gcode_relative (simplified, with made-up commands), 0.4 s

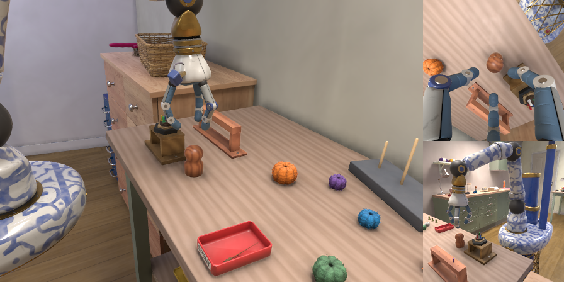R 458 -124 133, 4 -9 -100, -23 97 -9, 56, tips 0 -36 146, 31 18 147, -31 18 147. Base. Camera 135 -683 391, 50 75 -43, 84 -54 3

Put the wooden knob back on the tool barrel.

G91 G1 X0.8 Y-4.7 Z-19.7 A3.9 B1.6 C-0.7 S56.6
